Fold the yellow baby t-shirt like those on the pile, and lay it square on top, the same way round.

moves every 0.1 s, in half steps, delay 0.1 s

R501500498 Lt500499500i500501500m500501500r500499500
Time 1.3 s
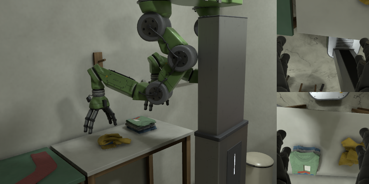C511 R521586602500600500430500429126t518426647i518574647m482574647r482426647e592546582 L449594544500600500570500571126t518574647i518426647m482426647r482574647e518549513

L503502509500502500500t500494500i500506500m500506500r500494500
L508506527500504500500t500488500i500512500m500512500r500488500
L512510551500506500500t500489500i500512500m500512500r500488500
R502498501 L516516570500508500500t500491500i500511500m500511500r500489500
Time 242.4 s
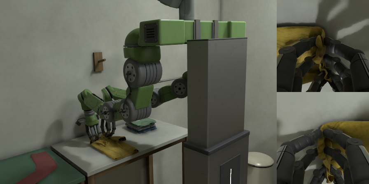C511 R447633622492599493565500424000t518491645i518508646m482507645r482493646e519572587 L429632605510599507442500582003t519508645i518489646m482491646r482508645e468574537

R499498502t501480502i500523501m500523502r500477501 L498498503t500520501i500481501m500479500r500522501
R499498504t500492500i500511500m500511501r500489500 L498498503t500508501i500490501m500489501r500511501
R499498504t500499500i500503500m500502500r500497500 L498498503t500501500i500497500m500497500r500503500
R499498504m500498500 L498500503t500498500i500501500
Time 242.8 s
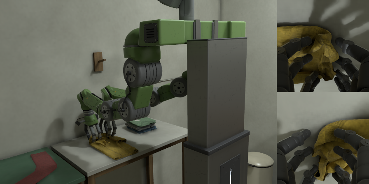C511 R446633623492599493565500424040t519472646i518528646m482528646r482472646e518570588 L428632606510599507442500582040t519529647i518472646m482472646r482528646e467573538

R501500503 L498500503t500498500m500502500r500498500
R498498503t500501500 L498498506
R498496503r500501500 L498496506
R501490503 L499490502
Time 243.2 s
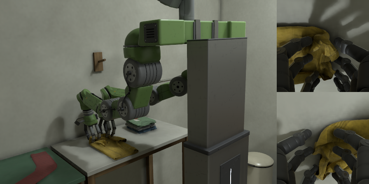C511 R445633624492599493565500424038t519473646i518527646m482526646r482473646e517569589 L427633607510599507442500582037t519527647i518473646m482473646r482527646e466572540

R503484502 L498482499
R503474502 L498474499
R506466502 L497466498
R519462501 L496462485
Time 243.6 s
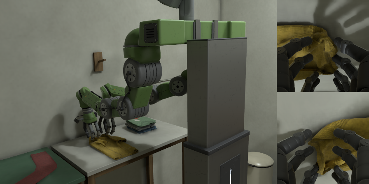C511 R444629625492599493564500424038t519474646i518527646m482526646r482474646e516567589 L426629608510599507442500582037t519527647i518473646m482474646r482526646e466571540

R534462496501500498500 L494462472
R553462492 L493462452
R565462488502502497500 L492462440
R574462487502502497500 L492462432497500501500
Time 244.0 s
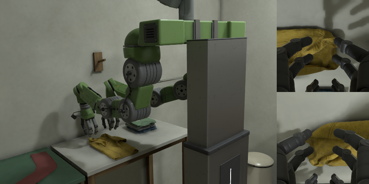C511 R453621624493600494564500423037t519474646i518527646m482526646r482474646e521571588 L424621600510599508442499582037t519527647i518473646m482474646r482526646e466569537

R574462487502500497500 L491462431
R573462488501500496500 L489462433
R569464491501500496500 L490464436
R559470491501502496500 L492472447497502501500
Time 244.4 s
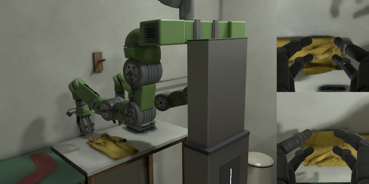C511 R466614622494600496564501423037t519474646i518527646m482526646r482474646e531576584 L422614588509599507442500581037t519527647i518473646m482474646r482526646e467569528

R543478493 L495478461
R524488497501500496500 L497488479
L500496493
hold
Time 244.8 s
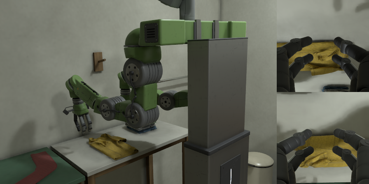C511 R475609620496600497563500422037t519474646i518527646m482526646r482474646e537574581 L421609579509599506443500582037t519527647i518473646m482474646r482526646e468567523

hold
R503506492500498500500 L518504495504498505500
R504512486 L537508491509498508500
R506522477503496499500 L558514486513498513500
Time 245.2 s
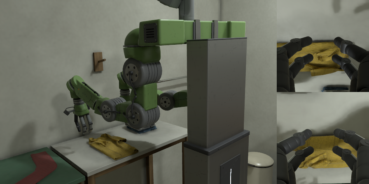C511 R475611620496600497564500423037t519474646i518527646m482526646r482474646e537574581 L422611579507599508442498581037t519527647i518473646m482474646r482526646e470568522

R506526473504494498500 L569518483515498517500
R506532470502494497500 L574522482517496518500
R503530473502494497500 L574522482518496517500
R503534473502494497500 L574522482518498517500
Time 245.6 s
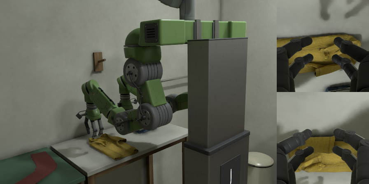C511 R476617614498600498567500425037t519474646i518527646m482526646r482474646e538579578 L436614576494598519442481579037t519527647i518473646m482474646r482526646e484579511

R504532472504494498500 L575522485517498518500
R504532472503494499500 L576522483517498518500
R504530472501494498500 L574522482517496518500
R504528476501496498500 L574522482518496517500
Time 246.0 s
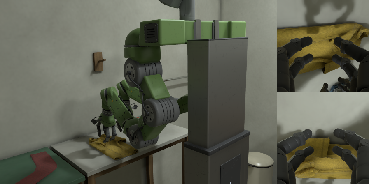C511 R476624609500600500570500428037t519474646i518527646m482526646r482474646e540584574 L452619573480593531444464574037t519527647i518473646m482474646r482526646e499589494

R502526482501498498500 L572522483518498517500
R501524488 L563524484516498516500
R501522496 L549528487514498512500
R501520498 L534532489511500509500
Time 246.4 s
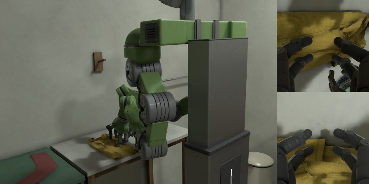C511 R476629606501600501571500429037t519474646i518527646m482526646r482474646e542587572 L465624570469586541448448568037t519527647i518473646m482474646r482526646e506592475

R501518498 L523532491
R501516498 L517526492505500503500
R500510500 L513520494
Re509470497
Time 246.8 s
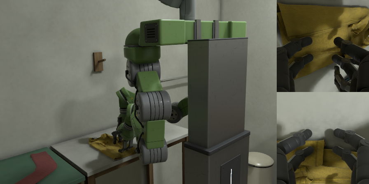C511 R476633605501600501571499429037t519474646i518527646m482526646r482474646e542589571 L469630568465582545450443565037t519527647i518473646m482474646r482526646e506592466

R503500499
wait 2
L503500499
hold
L500502500
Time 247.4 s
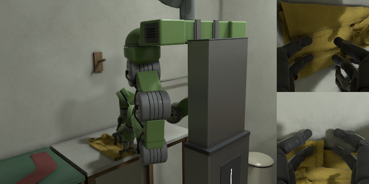C511 R476634605501600501571500429037t519474646i518527646m482526646r482474646e542589571 L470631568465582545450443565037t519527647i518473646m482474646r482526646e506592465

L500504500
L500506500
L502506501
L502504501
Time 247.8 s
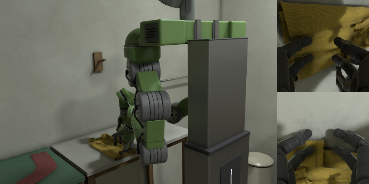C511 R476634605501600501571500429037t519474646i518527646m482526646r482474646e542589571 L470632568465582545450443565037t519527647i518473646m482474646r482526646e506592465

L502502501
L500502500
hold
hold
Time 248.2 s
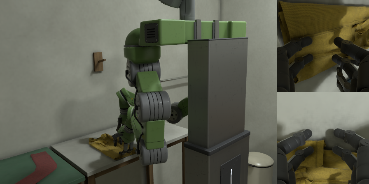C511 R476634605501600501571500429037t519474646i518527646m482526646r482474646e542589571 L469633569465582545450443565037t519527647i518473646m482474646r482526646e506593465

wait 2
R501500498 L502500501
R501504498
R500508500
R502510501 L500500500
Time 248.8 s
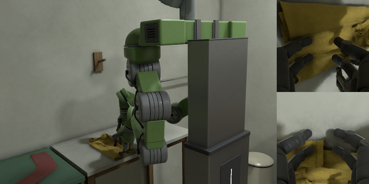C511 R476634605501600501571500429037t519474646i518527646m482526646r482474646e542589571 L469633569465582545450443565037t519527647i518473646m482474646r482526646e506593466

R503510499
R503508499
R503506499
L501502498i500500501
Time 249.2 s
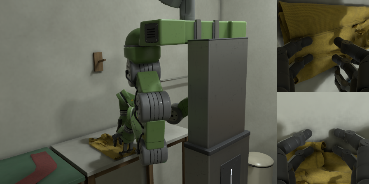C511 R476636606501600501571500429037t519474646i518527646m482526646r482474646e542590571 L469633569465582545450443565037t519527647i518474646m482474646r482526646e506593466

Rr500499501
hold
Ri500499500m500499500r500500501 L502500501
R500504500t500508498i500489497m500489497r500511497 Lm500499501
R499504502t500502500i500498500m500499500r500501500
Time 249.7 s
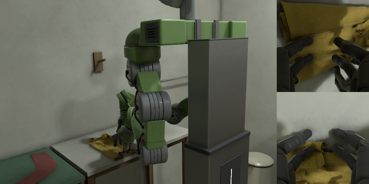C511 R476636606501600501571500429037t519474646i518526646m482526646r482474646e543590571 L469633569465582545450443565036t519527647i518475647m482474646r482526646e506593466

R499502502t500503501i500497501m500497501r500503501 L500502500i500498500
R499500504t500506499i500491498m500491498r500509498
R499500504t500501501i500499501m500500501r500498502
R498502503t500504501i500497501m500497501r500502502 Lm500498500
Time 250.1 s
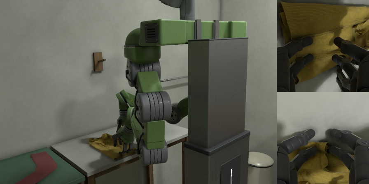C511 R475637606501600501571500429021t519481646i518518645m482517645r482483645e542590572 L469633569465582545450443565036t519527647i518475646m482474647r482526646e506593466

R496500502t500503501i500499502m500499502
Rt500505500i500496501m500496501r500502502 Li500497500
R499502502t500503499i500496499m500496499r500501500
R498502503t500511496i500485494m500485494r500512495
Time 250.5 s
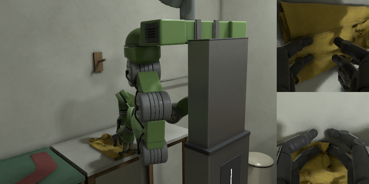C511 R474636607501600501571500429016t519484647i518516647m482516647r482486646e541590572 L469633569465582545450443565036t519527647i518474646m482474646r482526646e506593466

R498502503t500502500i500497500m500497500r500500501 Li500497501m500498501
R498500503t500503501i500498501m500498501r500500502
Rt500501502i500500503m500499502r500499503
R499500502t500504501i500497501m500496501r500501502 Lm500498500
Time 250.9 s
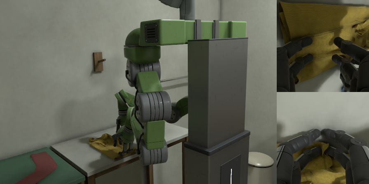C511 R474637608501600501571500429005t519489646i518510646m482511646r482491645e540589573 L469633569465582545450443565037t519527647i518474646m482474647r482526646e506593466

Rt500505500i500495500m500495500r500502501
Rt500505500i500494500m500494500r500503501 Li500497501
Rt500505500i500494500m500493499r500503501 Lm500497501
R503504499t500506499i500493499m500497498r500504500
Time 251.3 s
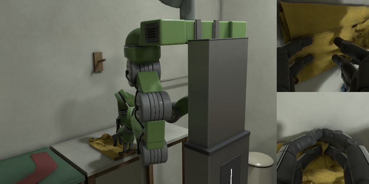C511 R473636608501600501571500429000t519494647i518507648m482510648r482492646e540589573 L469633569465582545450443565036t519527647i518474646m482474646r482526646e506593466

Rt500506499m500497498r500505500 L500504500
R501504498t500508496i500488494m500487494r500509496
Rt500517490i500474485m500472486r500522488 L501502498
Rt500527482i500461472m500459474r500535476
Rt500532477i500455463m500453464r500542467
Ri500455463
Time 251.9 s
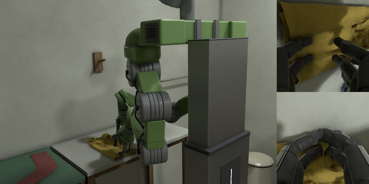C511 R473636608501600501571500429000t519497647i518506648m482510648r482494646e540589573 L469633569465582545450443565037t519527647i518474647m482473647r482526646e506593466

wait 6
R501498498500500500500
R503494499500502500500
R503490499500504500500m500453465
R502480501500506500500
R500470500500510500500 Lm500498500
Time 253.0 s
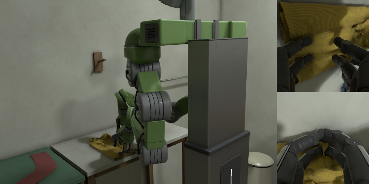C511 R473635608501600501570500428000t519497646i518506648m482509647r482494646e540589573 L469633569465582545450443565037t519527647i518474647m482473647r482526646e506593466

R494464501500516500500
R492462502500520500500 Li500497501
R486458503500524500500
R482456502500530500500
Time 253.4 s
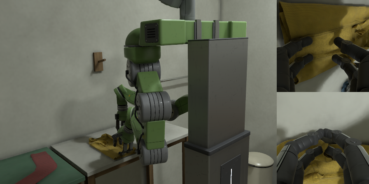C511 R472629609501600500562500421000t519497646i518506648m482509648r482494646e538586574 L469633569465582545450443565037t519527647i518474647m482474646r482526646e506593466

R477454502500532500500 L502504501
R480458501500530500500 Li500496501
R484464502500524500500 L501502498
R490474501500518500500e491478503 Lm500498501e501502498
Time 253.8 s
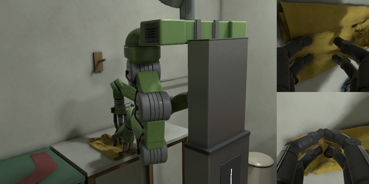C511 R468620609501600500543500410000t519497646i518506648m482509648r482494646e533580576 L469633569465582545450443565037t519527647i518474647m482473646r482526646e506593466

R496488499500510500500e495486504
Re499496502
L501504498i500496500
hold
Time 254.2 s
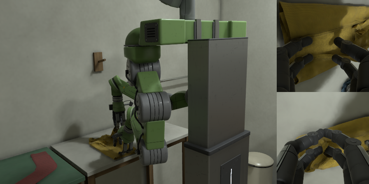C511 R466616609501600500535500406000t519497646i518506648m482509648r482494646e531577576 L469633569465582545450443565037t519527647i518474647m482473647r482526646e506593466

hold
hold
Li500496501
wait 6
Li500496502
Lm500497501
hold
hold
L501502498
Lm500497500
hold
L501504498i500496500
hold
hold
hold
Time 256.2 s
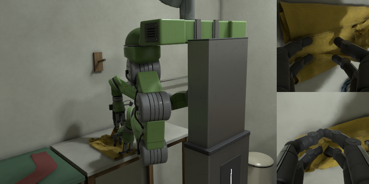C511 R466616609501600500535500406000t519497646i518506648m482509648r482494646e531578576 L469633569465582545450443565037t519527647i518474646m482473647r482526646e506593466

hold
Li500495501
hold
Lm500498501
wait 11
Lm500497501
hold
hold
hold
hold
hold
hold
hold
hold
Li500495502
hold
hold
Li500495501
hold
hold
Lm500498500
hold
hold
Li500495500
hold
hold
Lm500498501
hold
Li500495501
hold
hold
hold
hold
hold
hold
hold
Li500495502
hold
hold
hold
hold
Li500495501
hold
hold
Lm500497500
hold
hold
hold
Lm500498501
Li500495500
hold
hold
hold
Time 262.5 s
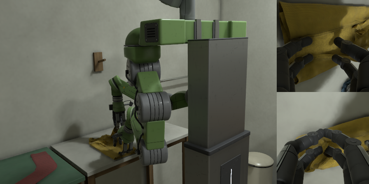C511 R466616609501600500535500406000t519497646i518506648m482509648r482494646e531578576 L469633569465582545450443565037t519527647i518473646m482474647r482526646e506593466

hold
hold
hold
Li500496501
hold
hold
hold
hold
Li500496502
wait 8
Li500495500
hold
hold
hold
hold
Li500496501
hold
R500498500
R494496498500506500500
R484492494501514503500e490486501 Le500502500
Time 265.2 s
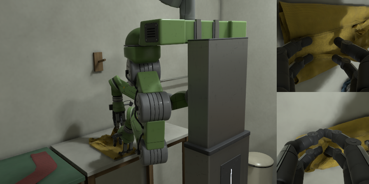C511 R466616609501600500535500406000t519497646i518506648m482509648r482494646e531577576 L469633569466582545450443565037t519527647i518473646m482474647r482526646e506593466

R471490490501524503500
R458486487501532503500 L503502499502500501500
R453492483500536500500
R453500481500538500500 L501504498
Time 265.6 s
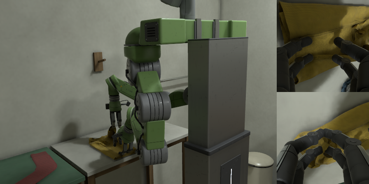C511 R460615608500600500520500402000t519497646i518506648m482509648r482494646e527575577 L469633569465582546450443565037t519527647i518473646m482474647r482526646e506594466

R454516479501536503500
R457526478501534503500
R461534476501530503500 Li500496502
R466538479502528501500 Lm500497500
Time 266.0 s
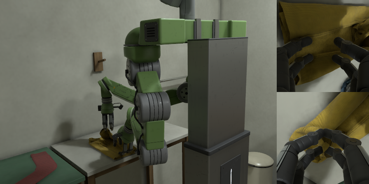C511 R450618603500600500494500400000t519497646i518506648m482509648r482494646e519574576 L469633569465582546450442565037t519527647i518473646m482474647r482526646e506593466

R473542482500524500500
R480542487499520502500 Li500496501
R487536491501514503500 Li500496501m500498500
R491526492501510503500
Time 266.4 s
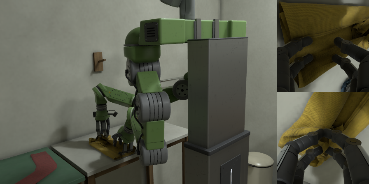C511 R443626600501600500476500403000t519497646i518506648m482509648r482494646e515574575 L469633569465582546450443565037t519527647i518474647m482473646r482526646e506593466

R494514494
hold
R502502501500502500500 Lm500498501
hold
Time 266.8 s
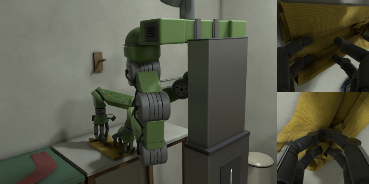C511 R442630598500600500472500404000t519497646i518506648m482509648r482494646e515574574 L469633569465582546450443565037t519527647i518474647m482473646r482526646e506593466

hold
R503498499 Li500496500
hold
R501498498t500524483i500461471m500460472r500535474
R501498496t500505494i500485489m500483489r500514491
R501498496t500486500i500510498m500507498r500490499 L501502498
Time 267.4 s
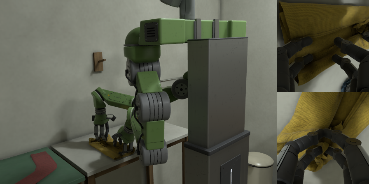C511 R442630599500600500471500404000t519497646i518506648m482509648r482494646e515574574 L469633569465582546450443565037t519527647i518474646m482474646r482526646e506593466

R501498496t500482501i500517500m500514500r500484501 Li500496501
R501496496m500516501r500482502
R501496496i500511501m500511501r500489501 L503504499
R501498496m500503500r500496500
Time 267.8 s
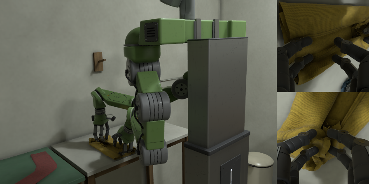C511 R441630598500600500471500404017t519482646i518515646m482517646r482484646e515574574 L469633569465582546450443565037t519527647i518473646m482473647r482526646e506593466

R501498496
R501498496r500501500
R501498496
R502492497
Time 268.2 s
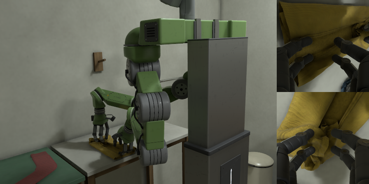C511 R441630597500600500471500404029t519478647i518522646m482523647r482477646e514574573 L469633569465582546450443565037t519527647i518473646m482473647r482526646e506593466

R502482497
R502470497 Lm500498501
R503462499
R507460504500494500500
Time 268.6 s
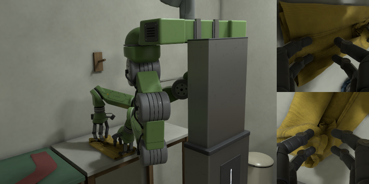C511 R441628596500600500471500404029t519478647i518522646m482523647r482478646e514573573 L469633569465582546450443565037t519527647i518473646m482474647r482526646e506593466

R514466512500486500500
R522474522500476500500
R531482530500468500500
R534486535500464500500 Li500496502
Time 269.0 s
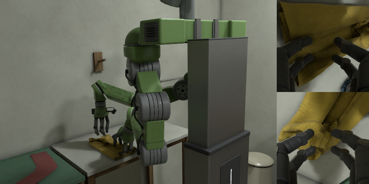C511 R443620598499600501480500402029t519478647i518522646m482523647r482478646e515572574 L469633569465582546450443565037t519527647i518474646m482474647r482526646e506593466

R534488535500462500500
R533488537500462500500
R534488535499462497500
R534488535499462497500
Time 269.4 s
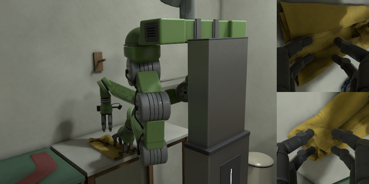C511 R450617606499600500508500400029t519478647i518522646m482523647r482478646e520573577 L469633569465582546450443565036t519527647i518474647m482474647r482526646e506593466

R533488537500462500500 Lm500497500
R534488535500462500500
R536488536500462500500 Li500495500
R534488535500462500500
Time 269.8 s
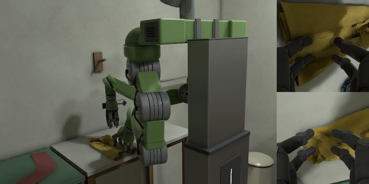C511 R456615612499600500532500405029t519477647i518522646m482523647r482478646e524573580 L469633569465582546450443565036t519527647i518474647m482474647r482526646e506593466

R533488534500462500500
R528488530500468500500 L501502498
R523492523501476498500
R516496513501486498500 L501504498
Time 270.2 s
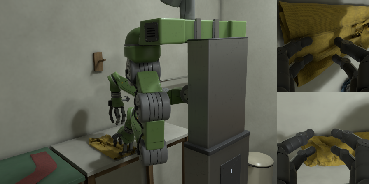C511 R463612620499600499558500419029t519478647i518522646m482523647r482478646e527571583 L469633569465582546450443565037t519527647i518473646m482473646r482526646e506593466

R507496504 Li500496501
hold
R501498498500500500500
R501500498 Lm500498501
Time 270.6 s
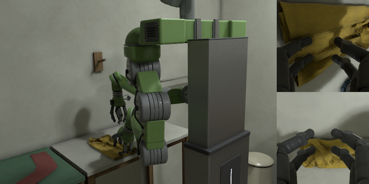C511 R465612622500600500563500423029t519477647i518522646m482523647r482478646e528570584 L469633569465582546450442565037t519527647i518473646m482473646r482526646e506593466

L502504497
L506504494
L509504489
L511506488
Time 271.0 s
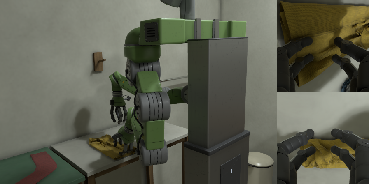C511 R465612622500600500563500423029t519478647i518522646m482523647r482478646e528570584 L470633569465582546450442565036t519527647i518474646m482474647r482526646e506593465

L510508485i500495502
L511508483m500496501
L514510483
L514510483i500492502m500494501
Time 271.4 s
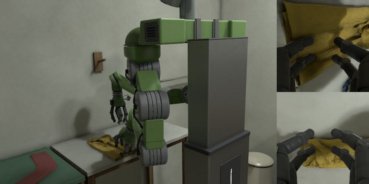C511 R465612622500600500563500423029t519478647i518522646m482523647r482478646e528570583 L471634566465582546450442565034t519527647i518477646m482476646r482526646e506592462

L513512484
L511512483i500489502m500492502
L509512487i500488502m500491502
L506512492i500486502m500489502
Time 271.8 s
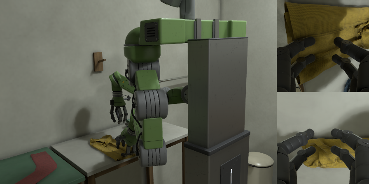C511 R465612622500600500563500423029t519478647i518522646m482523647r482478646e528570584 L473634564465581546450442564032t519527647i518479646m482478646r482526646e505591459

Li500485502
Li500484502m500488502
Li500484502m500487502
Li500483502m500486502
Li500483502m500486502
Li500482503m500485503
L503512492i500482503
L503510492i500482503m500485503
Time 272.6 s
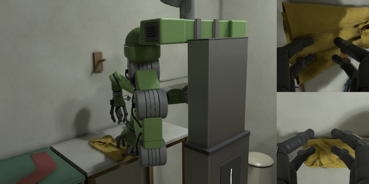C511 R465612622500600500563500423029t519478647i518522646m482523647r482478646e528570584 L474634564465581546450442564034t519527647i518476646m482476646r482526646e505591459

Li500482503
L504512493i500482502m500485502
L504512493i500482502
Lm500485502
